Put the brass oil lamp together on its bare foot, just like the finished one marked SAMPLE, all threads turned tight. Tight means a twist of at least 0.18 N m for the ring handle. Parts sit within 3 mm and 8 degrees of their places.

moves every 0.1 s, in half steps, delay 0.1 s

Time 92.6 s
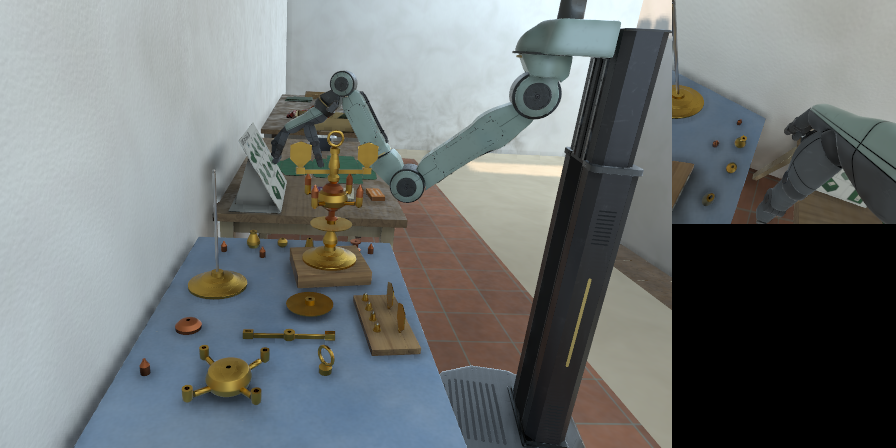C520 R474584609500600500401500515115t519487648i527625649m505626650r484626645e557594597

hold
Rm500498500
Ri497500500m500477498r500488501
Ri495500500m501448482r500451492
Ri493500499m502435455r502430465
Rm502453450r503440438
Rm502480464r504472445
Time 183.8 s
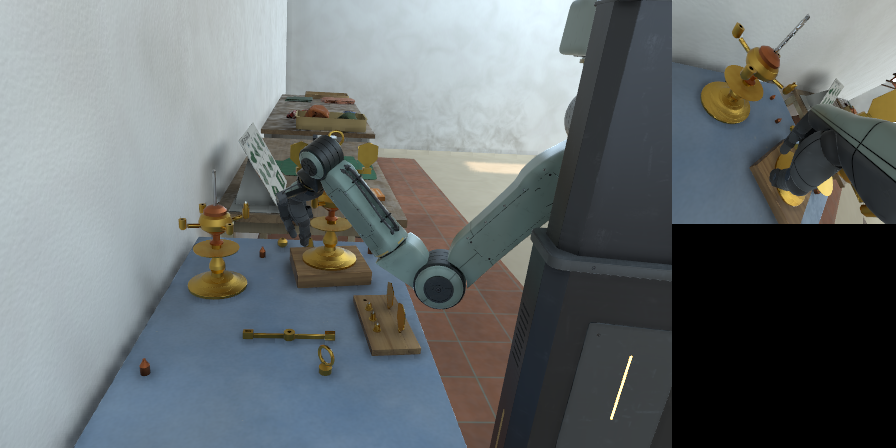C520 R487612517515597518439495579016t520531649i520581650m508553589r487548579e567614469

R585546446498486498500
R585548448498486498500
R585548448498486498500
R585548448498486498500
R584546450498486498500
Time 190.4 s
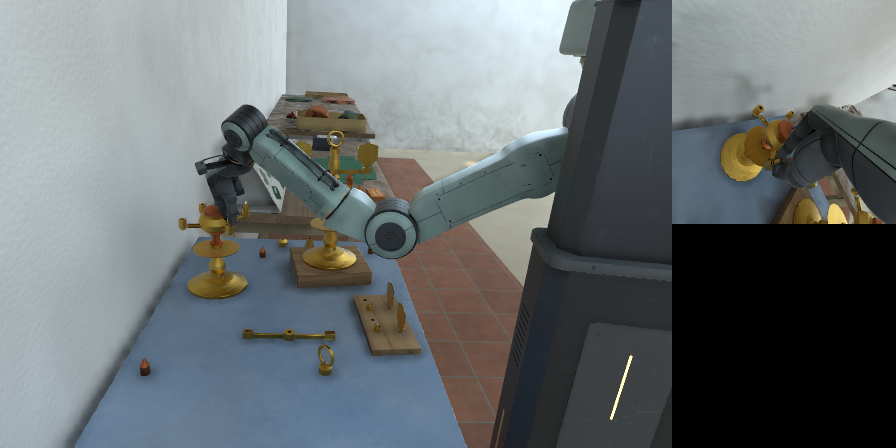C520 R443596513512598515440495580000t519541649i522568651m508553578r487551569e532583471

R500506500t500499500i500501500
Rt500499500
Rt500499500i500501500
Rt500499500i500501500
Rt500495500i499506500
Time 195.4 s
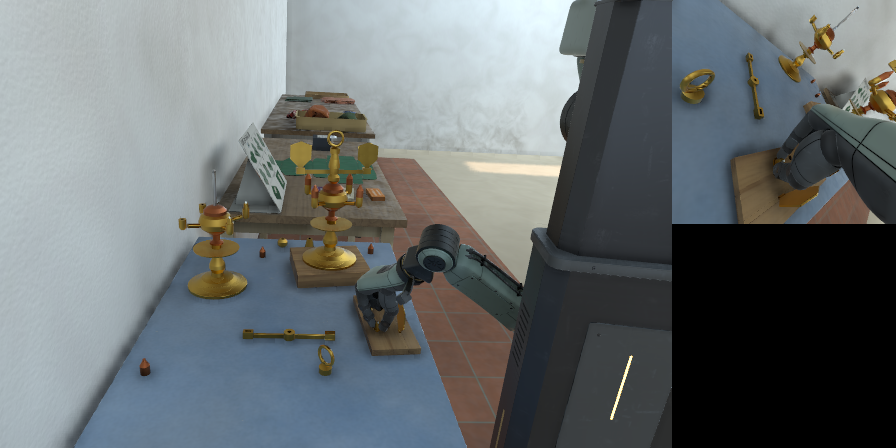C520 R530639480510598518421497562000t518542648i522568650m508552582r487548573e625627457

R440458514502496500500t502506499i501493498m500500496r500501497
R416456519502494500500m500500496r500501497
R406454521502494500500m500501497r500501498
R404454521502494502500r500502499
R404454521503492504500t502508498i502491497r500502499
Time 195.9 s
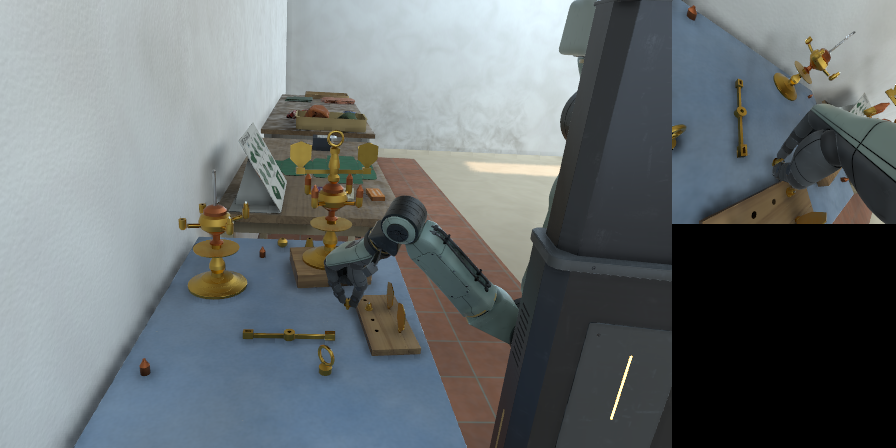C520 R508627485509597520418496557000t519541649i522568651m508553577r487550569e597625458

R404454521502492502500t502510497i502490496r500501499
R404454521502492502500t502511497i502488496m500501499r500500499
R402454522503492504500t502513496i501488496r500500499
R404454521503492504500t502514496i502486495
R404454521503492504500i502485495m500500499
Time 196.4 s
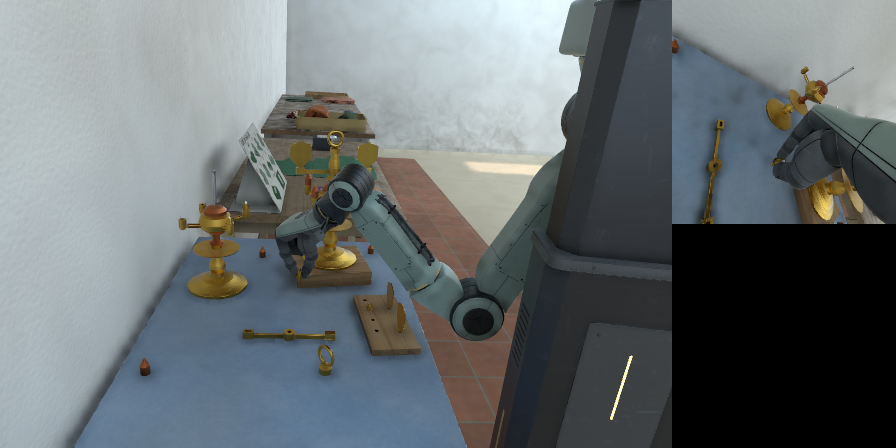C520 R481615491507597523414494551000t519542649i522568650m508554576r487551568e570616461

R404454521503492505500t503514496
R404456521501494504500
R402456522501494504500
R402460522501492504500
R403462526501492504500
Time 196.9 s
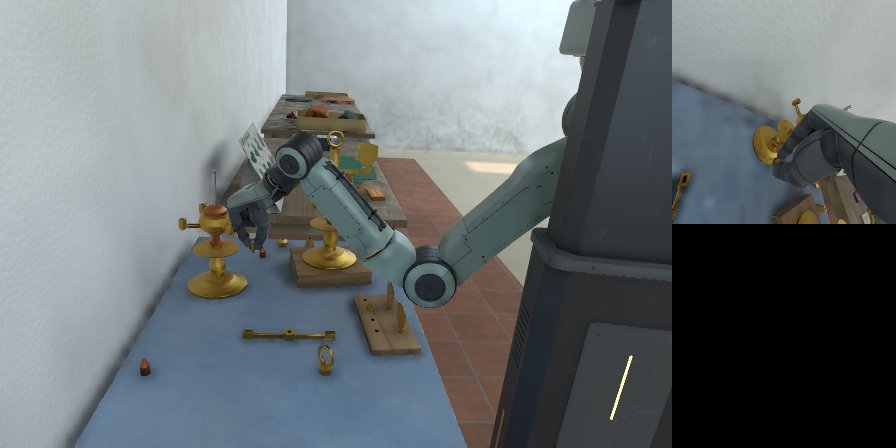C520 R454602497505597524411493545000t519542649i522567651m508554576r487551568e548601465

R403466534498494502500
R404472540496496501500
R411478542496496501500
R420482541498496502500
R430484539498496502500
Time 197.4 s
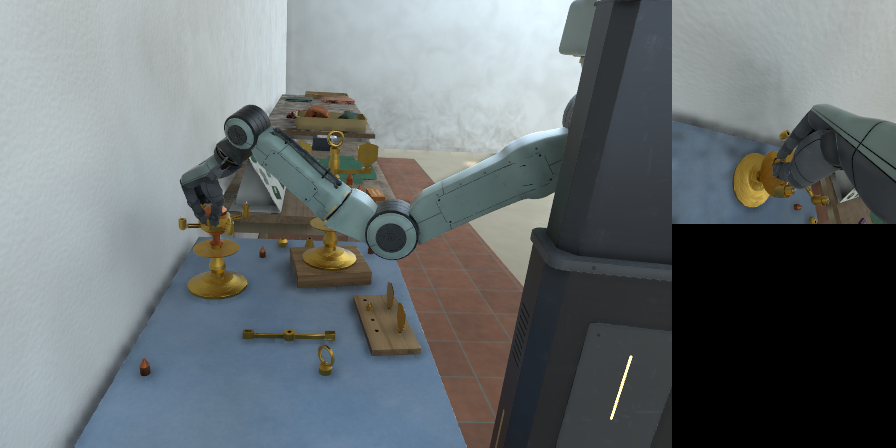C520 R429595508505597522409496542000t519542649i522567651m508554576r487551568e530579473

R436488535498496500500
R444494534498496500500
R455502528
R467504519498498502500
R484504509
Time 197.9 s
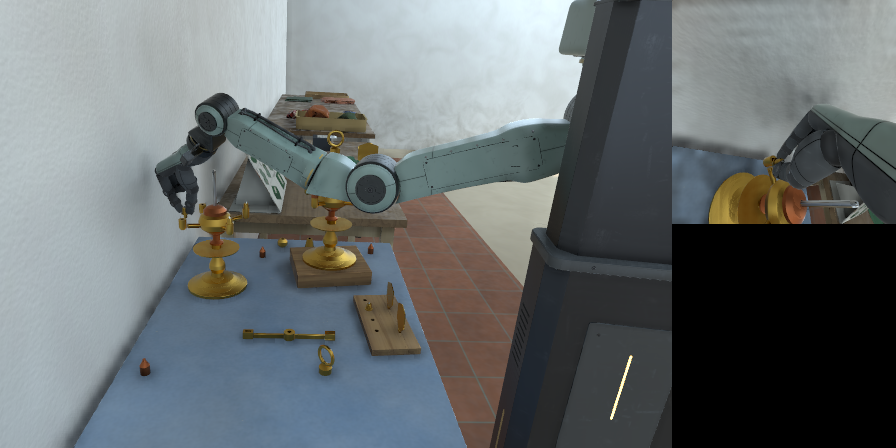C520 R415593516507598520408498539000t519542649i522567651m508554576r487551568e522560478

R495502503
Rt502511497i502488496r500500499
Rt502507498i501493497
R502502500500500502500t502506499i501493498m500500501r499500500
Rr500500501
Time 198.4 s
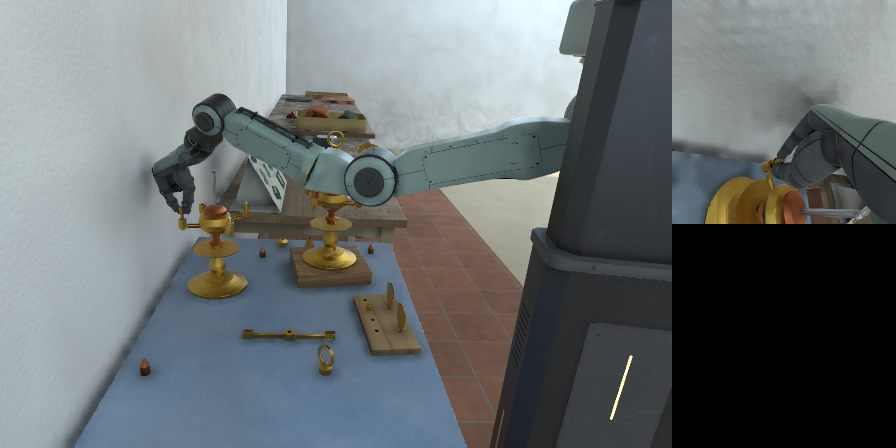C520 R414594516505598520408497539001t519541649i522568650m508554576r486551567e522560479

R500504500498500500500m500499502
R498506502r500500501
R498510502498500500500
R500510500
R502508500
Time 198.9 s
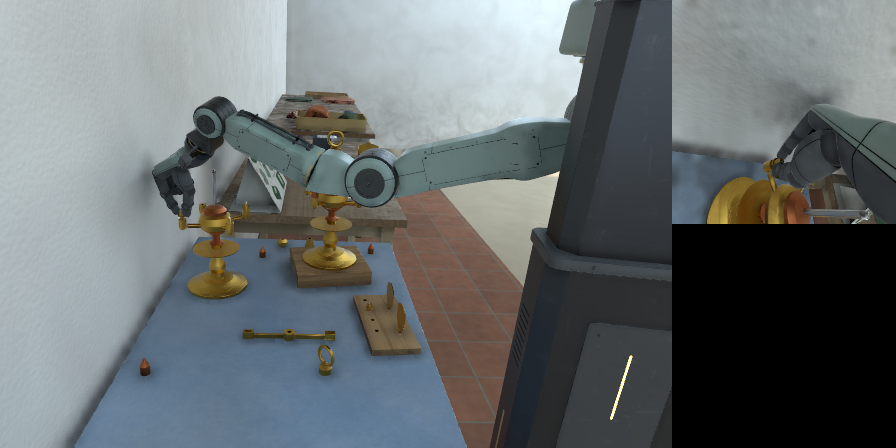C520 R414596517505598519408497539000t519541649i522567651m508553578r486551568e522561479

hold
hold
R500504500i501494498
R500508500t500503499i500497499
Rt500499500i500501500
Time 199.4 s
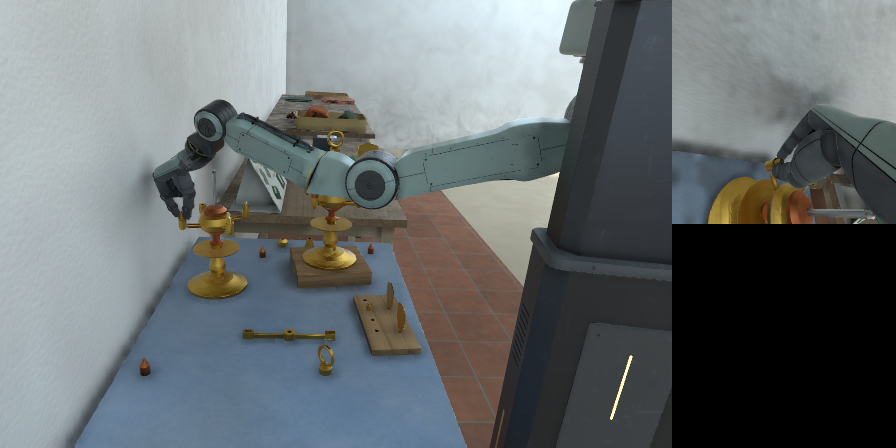C520 R414597517505598519408497539001t519541649i522568651m508553578r486551569e522561479

hold
Rt500499500i500501500
Rt500499500i500501500
Rt501498500i500502500
R500498500t500495500i499506500m500500502r500499502
R500484500t501493499i499509499m500501504r500498506
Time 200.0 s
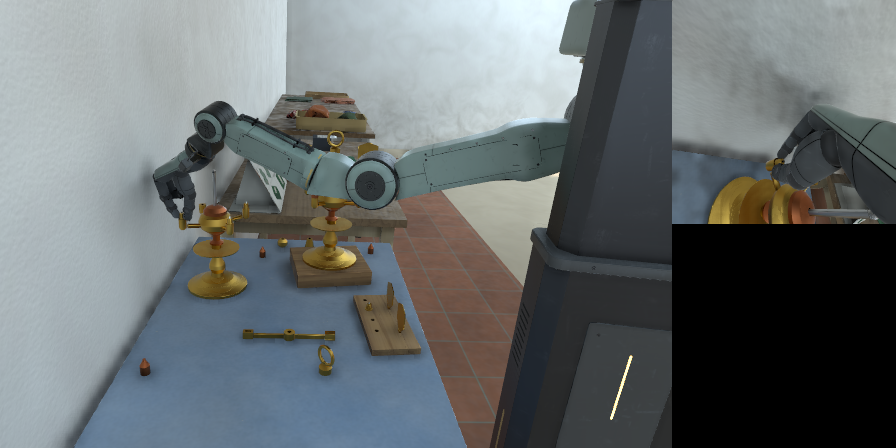C520 R414597517505598519408497539004t519538649i522570651m508553578r486551569e522561479

R503474493t500491499i498511499m500501505r500497508
R509484464497496505500t500491500i498511500m499501505r500498507
R516506429493494507500t500494500i499507500r500499505
R521530412489492508500t500498500m500498505
R520546408487490507500m500498505r500500502
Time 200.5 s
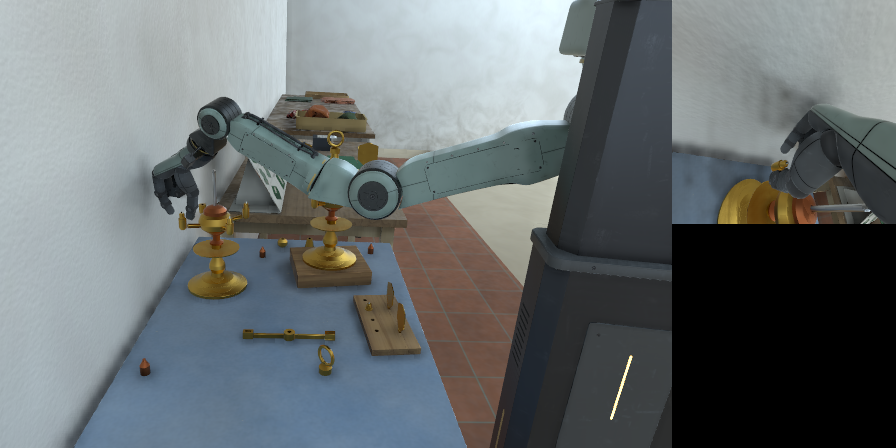C520 R416595506500599516407494536023t519527649i520584650m508554585r486548578e526572474

R517558411485490505500
R510564410482490504500
R507564411482488502500m500500501
R507562411482488502500
R507562413482490504500
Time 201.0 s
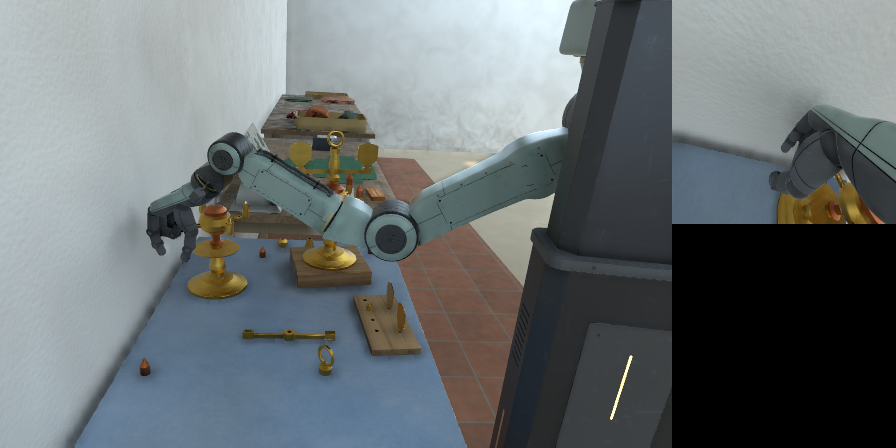C520 R419612481495600501404495527022t519527648i520585650m508552589r486548580e534586466

R509562411480492504500
R509560411480492504500
R505560413480492504500
R500558418482492504500
R495554424484492503500
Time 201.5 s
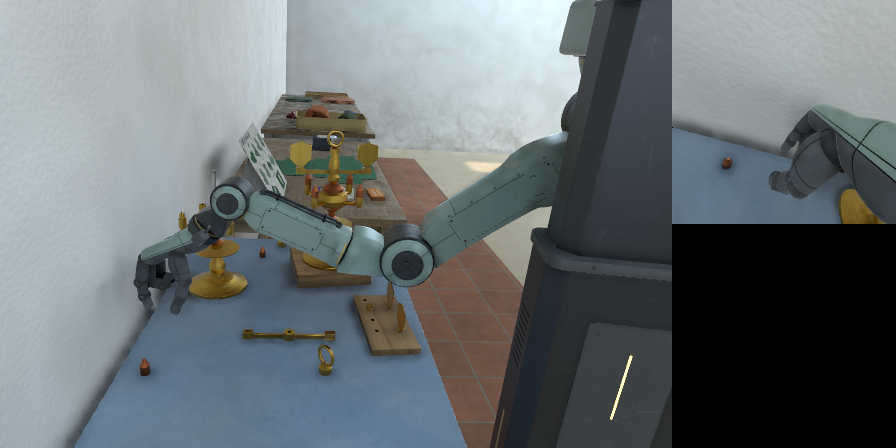C520 R421629456493598484402496520022t519527648i520585650m508552589r486548580e540594460

R492540442488494502500
R492526461490494500500
R494512481
hold
hold
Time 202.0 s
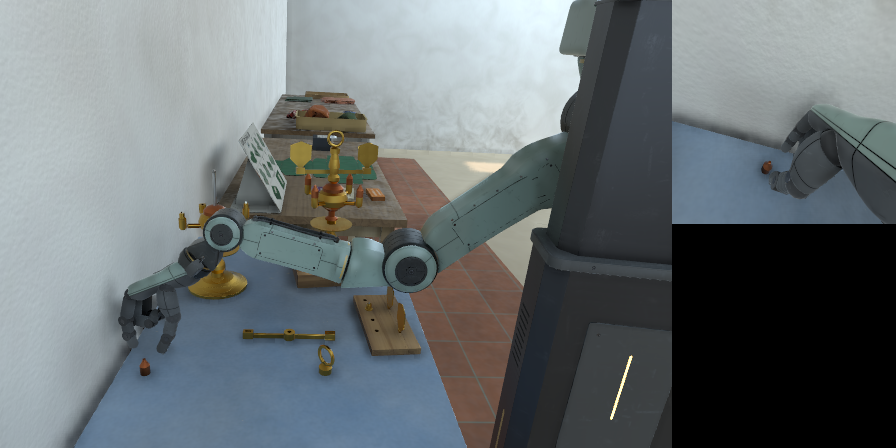C520 R419637443493597475401497516022t519527648i520585650m508552589r486548580e539593457

hold
hold
R501514494t500503500i500497500
R499530486500500502500t500505500i500495500
R499536484
R499532486t500504500i501495500
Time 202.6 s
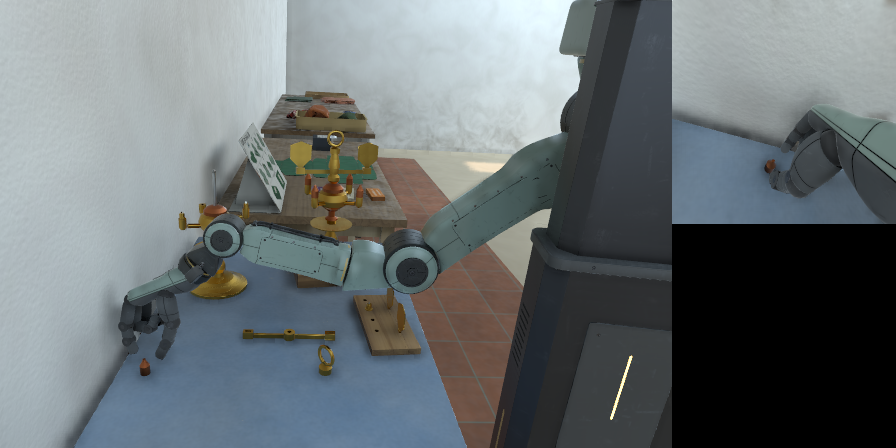C520 R419641442493596475401496516017t519531648i520582650m508552589r486548580e540594456

R500524490t500503500i501495500
R499518494t500503500i501495500
R500508498t500504500i500495500
Rt500504500i500495500
Rt500504500i500495500
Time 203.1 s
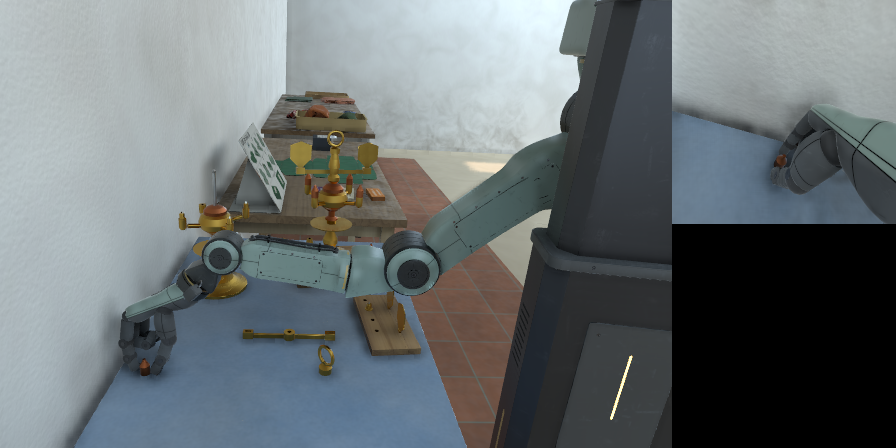C520 R419646440492596475401496516009t520536649i521575650m508552590r486548580e540594456

Rt500504500i501495500
Rt499500500i500499500
Rt500505498i501495498m500500499r500500499
Rt501509497i502490496m500500496r500500496
Rt501513497i502487496
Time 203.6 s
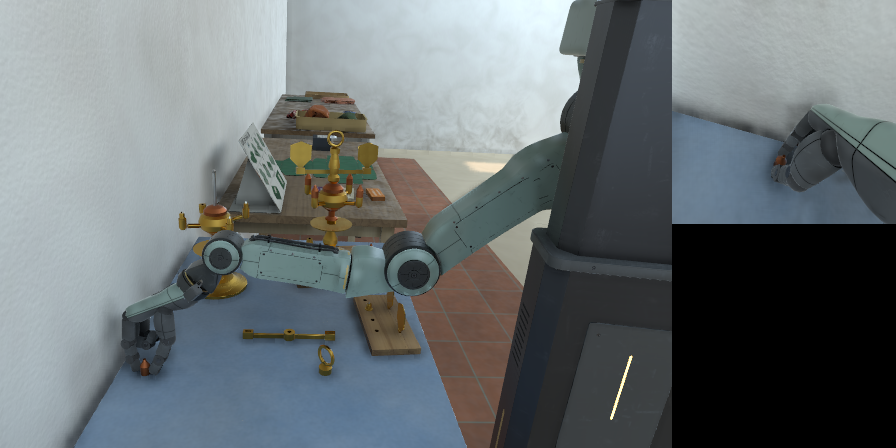C520 R419646440492596475401496516005t520538648i521571650m508552589r486548579e540594456

R500498500t501512497i501489497m500500496r500500496
R500486502500502500500m500500496r500500497
R504470509500504500500i502489496m500500496r500500497
R511454535500514500500m500500496r500501497
R518444560500524500500m500500496r500501497
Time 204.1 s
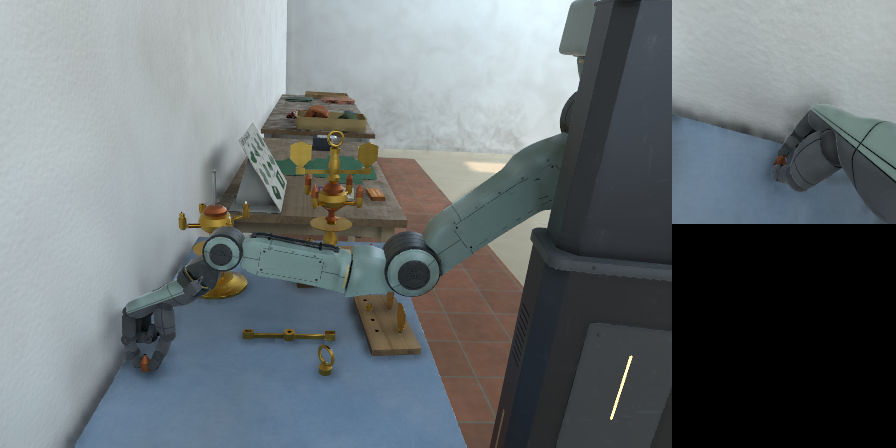C520 R419642442491596475402496519004t519539648i521571650m508553582r486548573e541595456

R521438573500530498500
R522436579500534498500m500500497r500501497
R524436581500534498500t502512497m500501497r500501497
R524434579500532498500
R522432579502534500500m500501498r500502498
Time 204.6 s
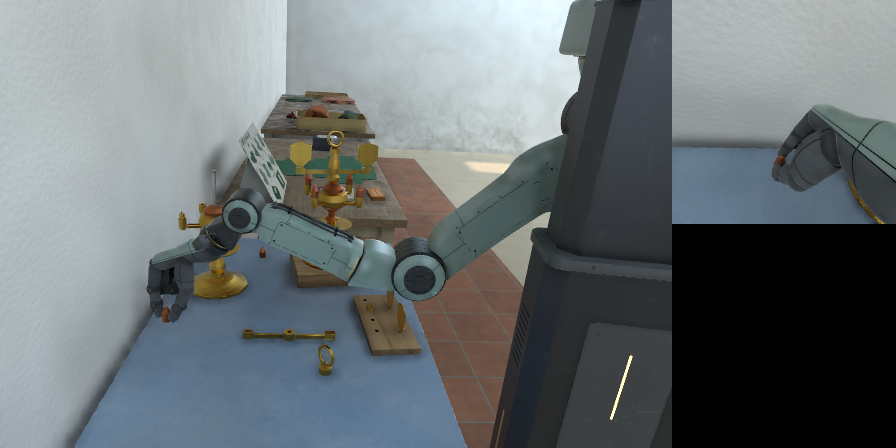C520 R425624462484596478412496547004t520539648i522571650m508553577r486550568e545599461

R522432579502534500500
R522432579502534498500
R522430577502534498500
R524430577502534498500
R524432579502534498500
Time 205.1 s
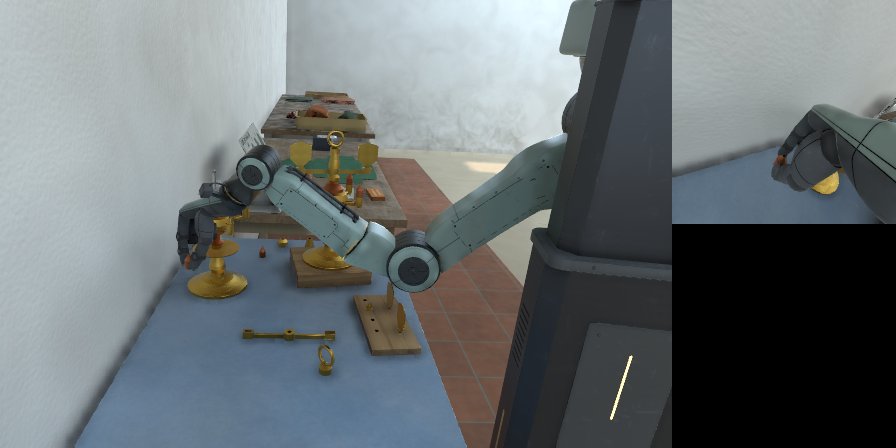C520 R431606484478596485431496572005t520539648i522571650m508554576r486552567e541595466

R527438582502534498500
R531444584500532500500
R534458579500530500500
R537470572500528498500
R531486555500522498500
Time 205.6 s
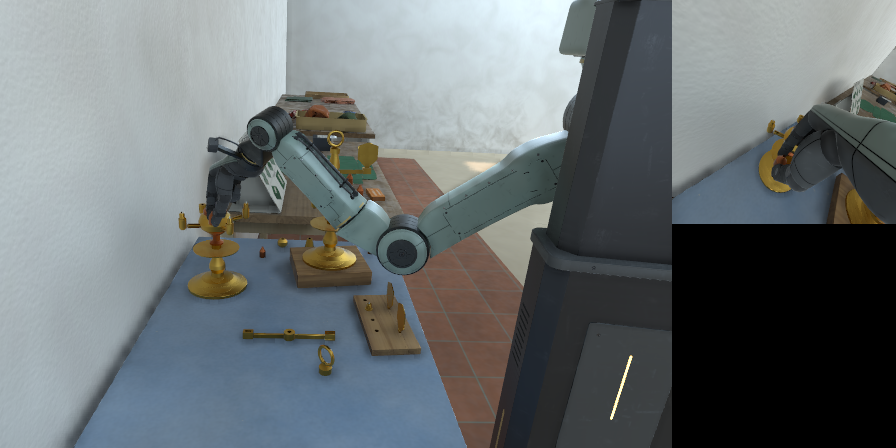C520 R439592506475596491456496590005t520539648i522571650m508554576r486552567e538590473

R526500536502514500500
R516504517502506500500
hold
hold
hold
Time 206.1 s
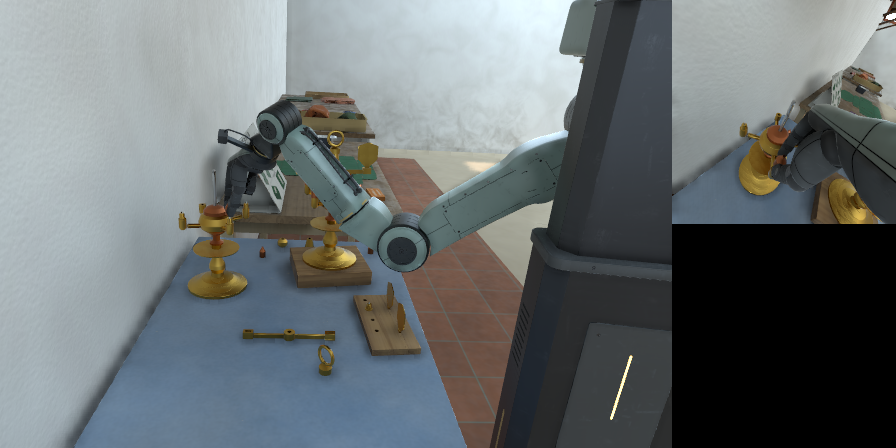C520 R444591513474596494464496593005t520539648i522571650m508554576r486552567e539591475

R498510500499500496500
R498520502499500494500
R500524502
R502522502
R502514500
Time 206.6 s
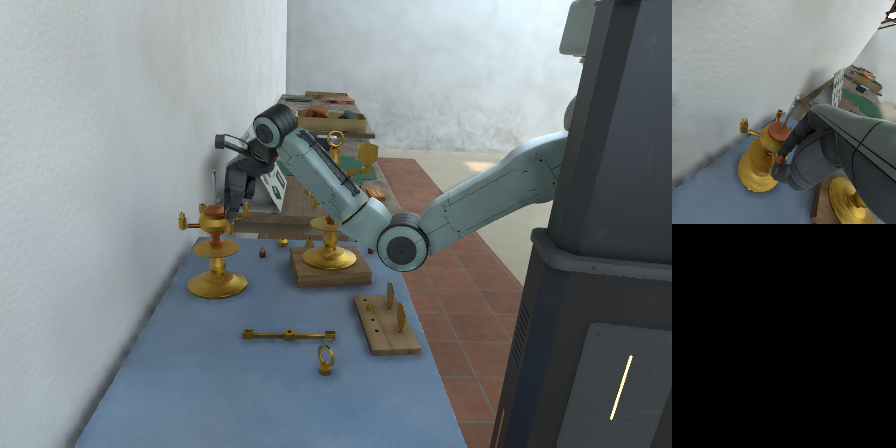C520 R444595513477597493464498593005t520539648i522571650m508554576r486552567e540592475

R500504500
hold
hold
R500502500t502509498i501492498
Rt501503499i500497499
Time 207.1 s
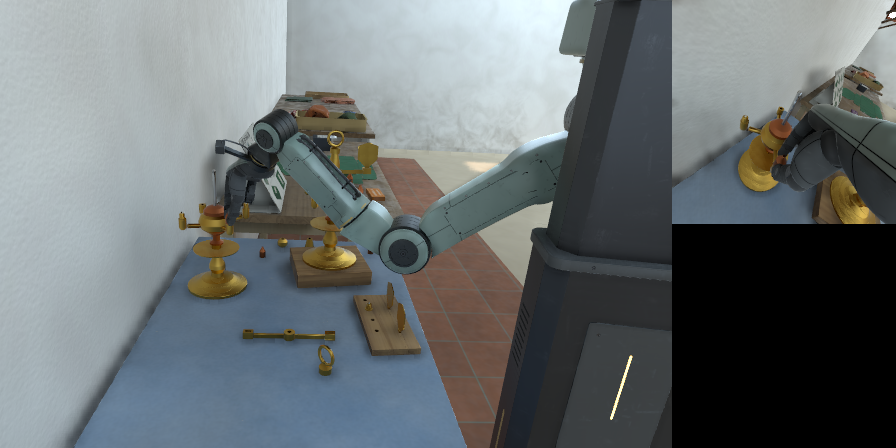C520 R444597514477597493464498593005t520539649i522571650m508554576r486552567e540592475

Rt500499500i500501500
hold
Rt500499500i500501500
Rt500499500
Rt500497500i500503500
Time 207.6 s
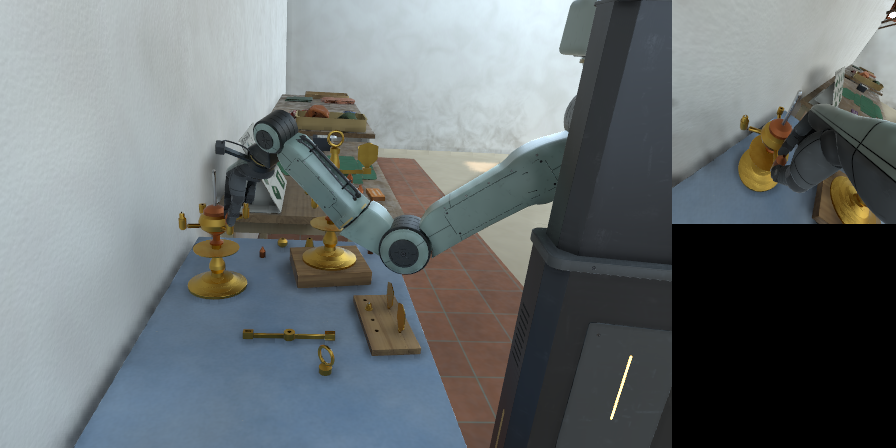C520 R444597514477597493464498593008t520537649i522573650m508554576r486552567e540592474

Rt500493500i499508500m500499503r500498504
R502486500i499508500m500500505r500497507
R506474501502500498500t500496500m500499509r500497509
R530486506503498495500t500499500i499502500r500499507
R558510507502496491500m500501505r500500505
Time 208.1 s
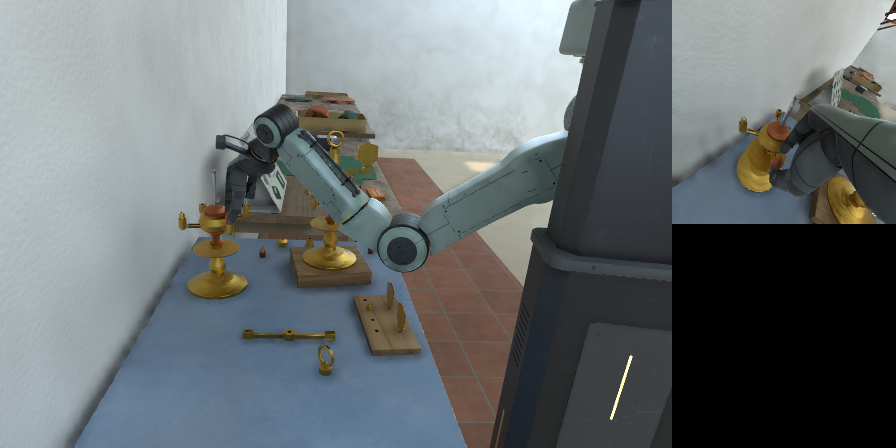C520 R446594514478597495463497593018t520530649i521581650m508553584r486548576e540592475

R580530500504494489500m500500503r500500503
R590544490505492487500m500500503
R593552483507492486500r500500501
R592552481507492484500m500500502
R592552481507490484500m499500502
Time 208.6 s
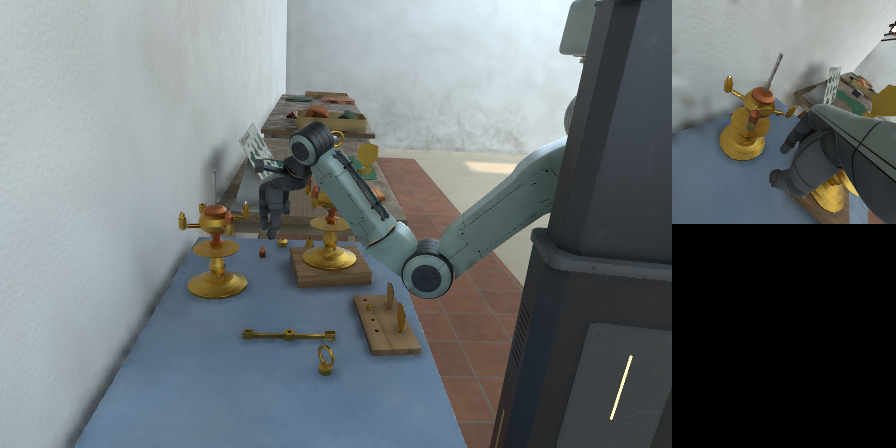C520 R471605512489599499457496590018t520530649i520582650m508553588r486549579e556607472

R593552483505490485500
R593552483505492485500
R592552481507492484500
R594552479507490484500
R594552481507490484500
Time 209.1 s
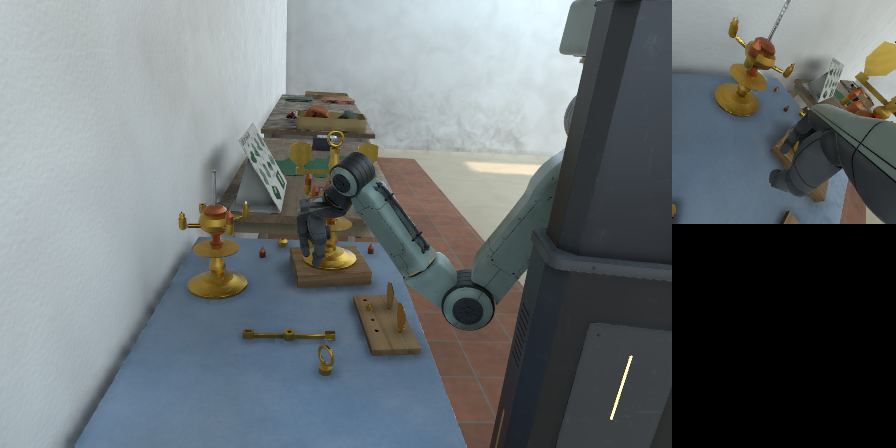C520 R497619507502600506449496586018t520530649i520582650m508553589r486549579e578620466

R593552483507492486500
R592552481507492486500
R586550483507492486500
R576544485508492488500
R559534488504494491500
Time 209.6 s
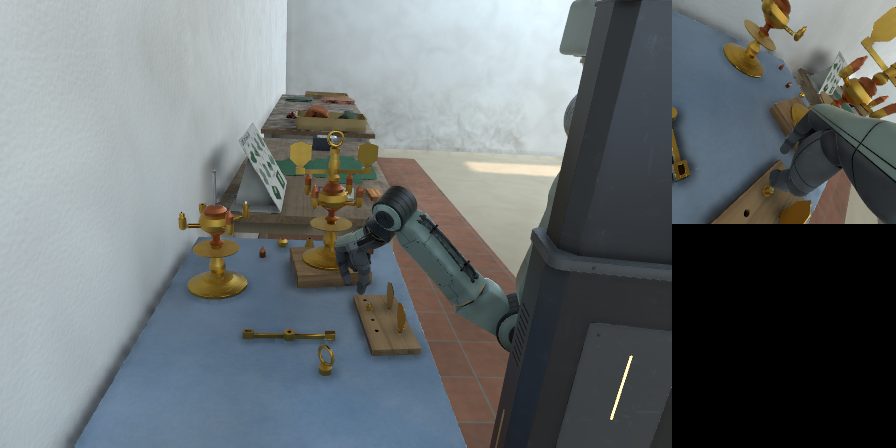C520 R521632503512598514441496581018t520530649i520582650m508552589r486549579e604626459

R540524494503498493500
R520512498
hold
R500500500500500500500
hold
R500502500t500502500i500498500
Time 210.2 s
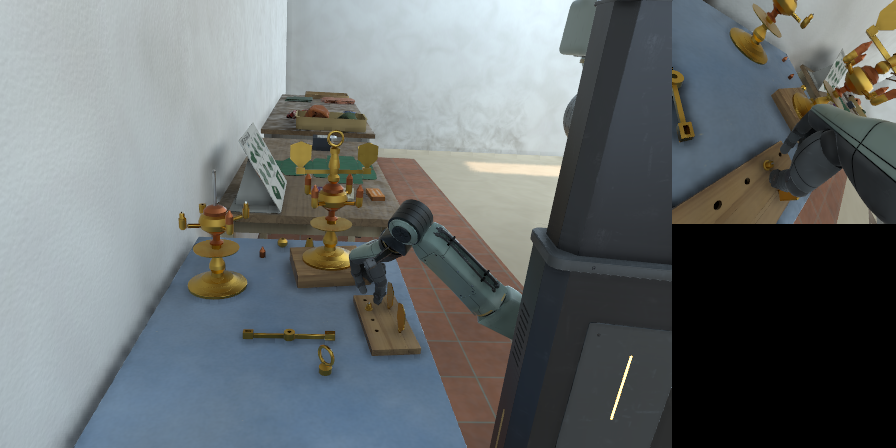C520 R527636503515598516440496580018t520530649i520582650m508552589r486549579e611627458

R498512500t500505500i501495500
R500522498
R500526498t500505500i501495500
R500524500t500504500i500495500
R500520500t500504500i500495500
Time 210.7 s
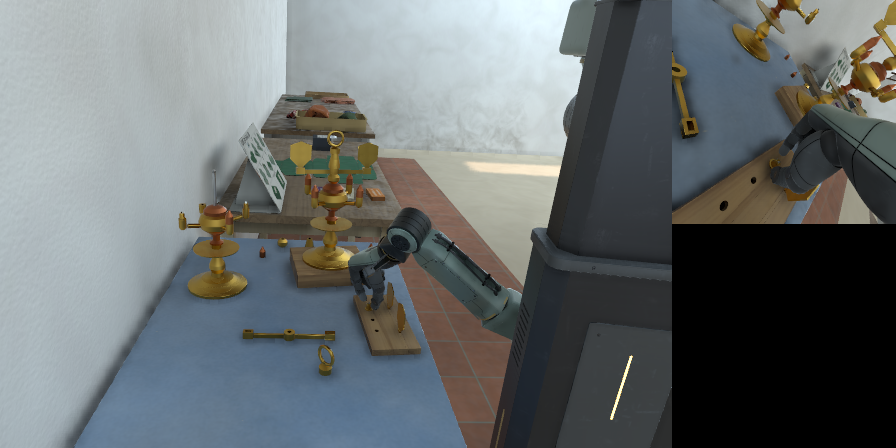C520 R527641502515598515440496580008t520536649i521575650m507553589r486549579e614627457

R500512500t499504500i500495500
R500506500t499504500i500495500
Rt500505500i501495500
Rt501505500i501494500
Rt501506500i501494500
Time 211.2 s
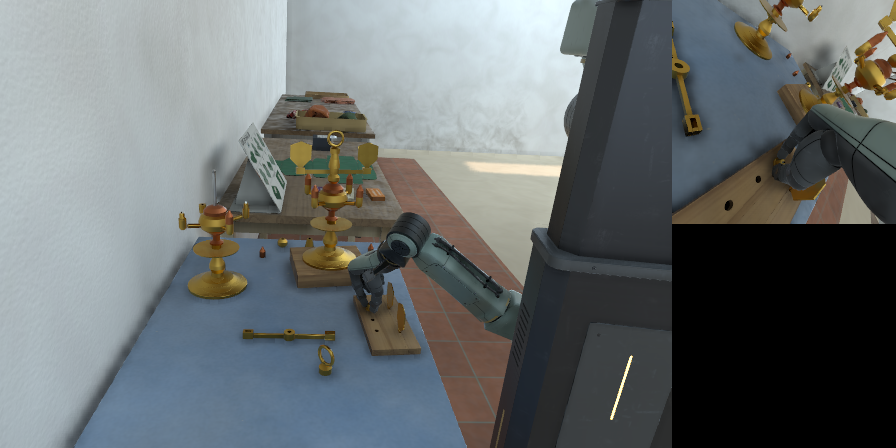C520 R527642502515598515440496580002t519540649i522568651m507553589r486549579e614627457

Rt501505499i500496499
Rt501510497i501492497m501500497r500500498
Rt502515494i502487494m501500496r500500496
Rt502516495
R502502502t503516495i503485495m500500496r500500497
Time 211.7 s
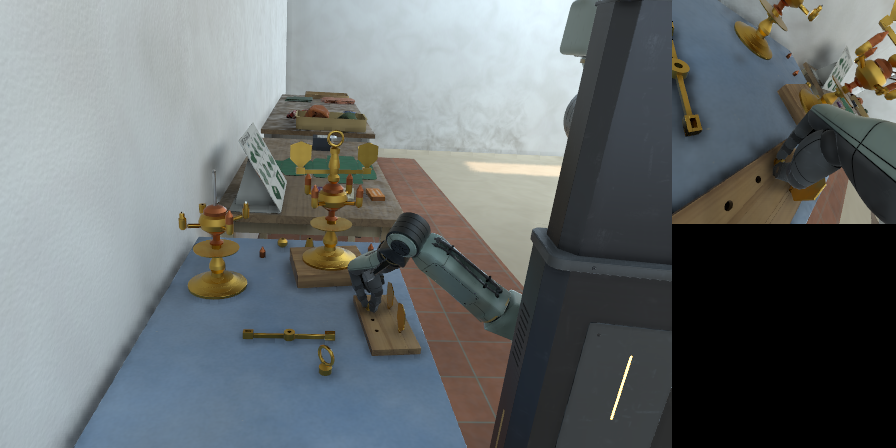C520 R527642502515598515440496580000t518542648i522567650m508553586r486549576e614627457

R502488502m500500496r500500497
R498474502500498500500m500500496r500500497
R478460511500494500500t502510497i501489496m500500496r500501497
R455452519500490500500t502507499i500492498m500500496r500501497
R436448527500488500500r500501497
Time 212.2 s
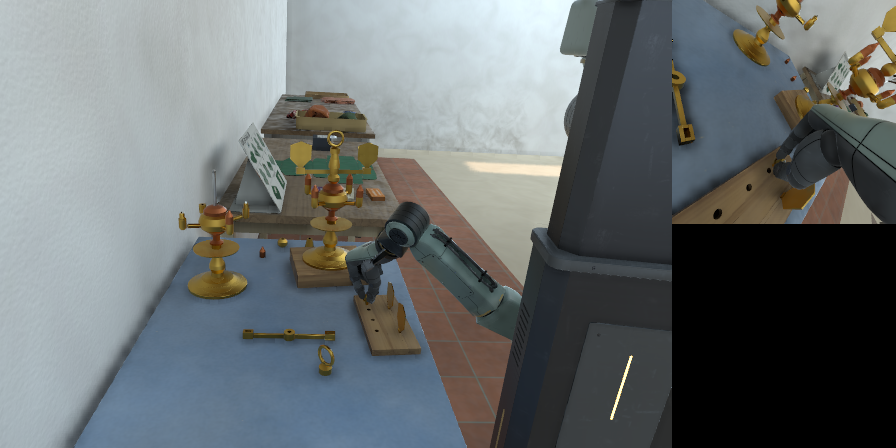C520 R522634505514598516437496578000t518542649i522567651m508553580r486550571e606627459

R423446532500484500500i501492497m500501498r500501497
R419446533500482500500t503508498
R419446533500482502500i501492497
R419446533500482502500t503510497i501490497m500500499r500501499
R421446534500482502500t502512496i501489496
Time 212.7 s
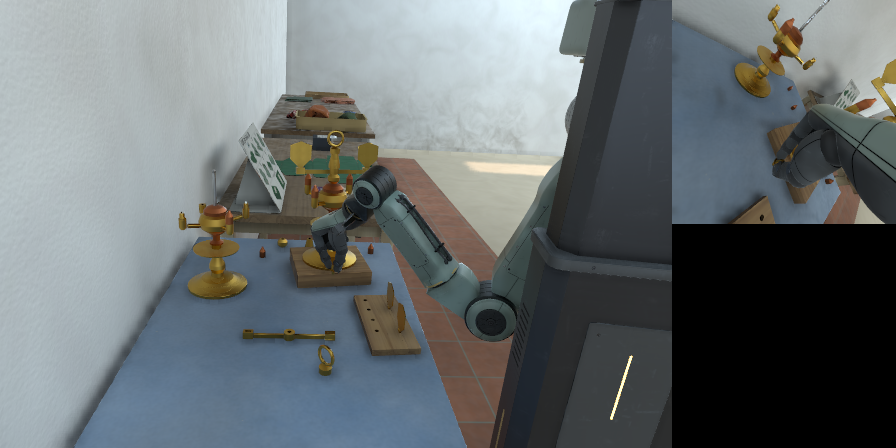C520 R500620514511598518425497566000t519542649i522567651m508554578r486551568e581620468

R421444534500482502500t502513496i502487495m500500499
R421444534498482502500t502514496i502486495m500500499
R422446536498482502500t503515495i503485494
R422448538500482502500
R422446538501484504500
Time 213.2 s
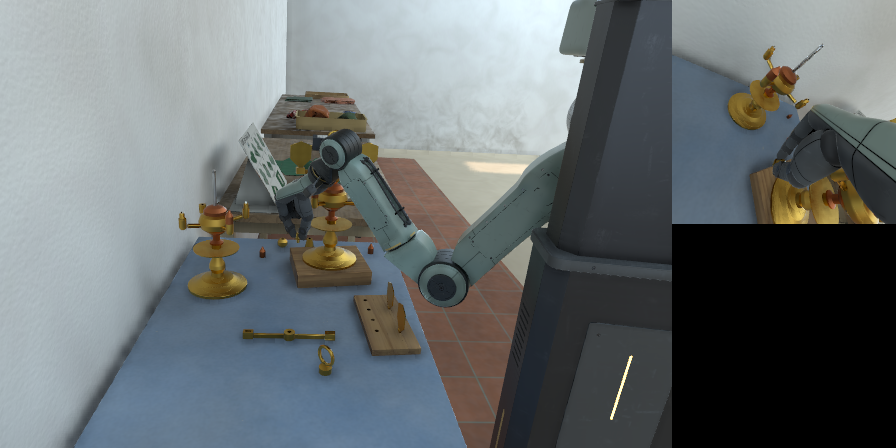C520 R478605524509598519415497553000t519543649i522567650m508554576r486551568e559608479

R422444536499484504500i502485495
R424444536499482504500
R424444538499482504500
R422446538498482502500
R420454541498484502500
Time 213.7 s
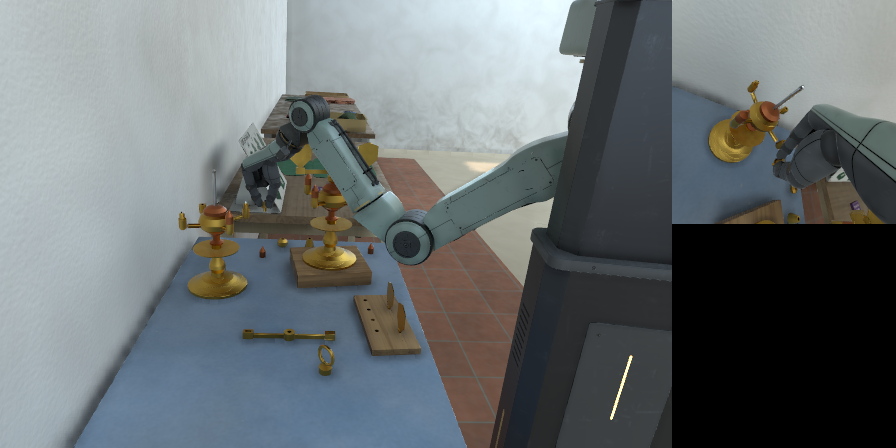C520 R456589534505598518408497538000t519543648i522567651m508554576r486551568e543589490

R418474541499484504500
R418494539499482504500
R423508534501484504500
R432518526503486504500
R435524519503486504500
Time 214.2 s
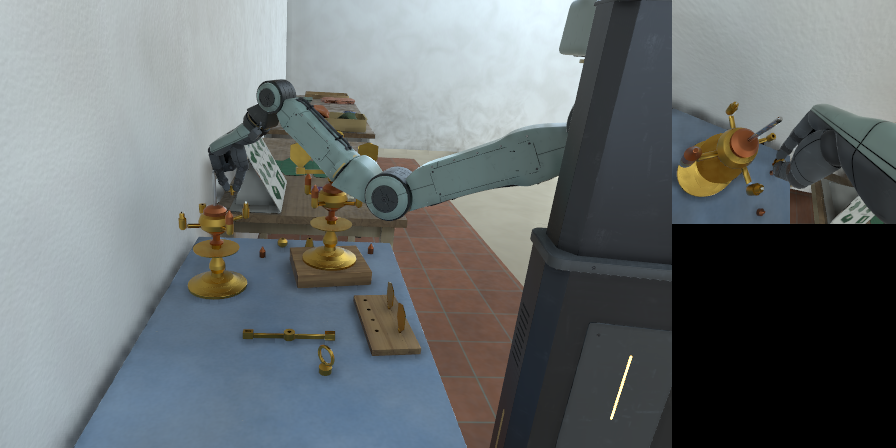C520 R434588544502598518403498524000t519543648i522567651m508554576r486551568e533570497

R437524513503488504500
R440524506505490503500
R449522498504492501500
R460516492504494501500
R476510493
